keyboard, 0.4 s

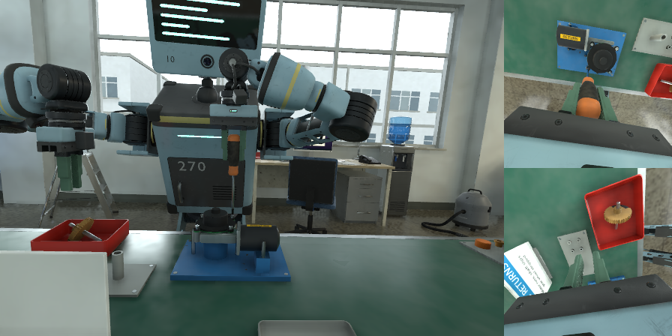R -388 131 542, 0 100 -1, -3 1 100, 19. L -43 64 627, 1 100 1, -100 1 3, 29. Base. Camera 318, 1 15 99, 100 -4 0

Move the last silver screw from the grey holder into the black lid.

L> d2 f1 q51 x29
